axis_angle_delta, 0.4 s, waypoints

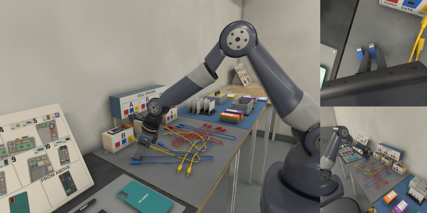R 613 204 21, 34 24 -91, 58 -82 0, 16. Base. Camera 141 654 410, 59 -76 -28, -80 -60 -4

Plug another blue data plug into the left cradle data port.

position: 1.3 -0.5 2.7; rotation: -0.01 -0.04 -1.00 9.3; gripper: 0.0
base: 0.0 0.0 0.0
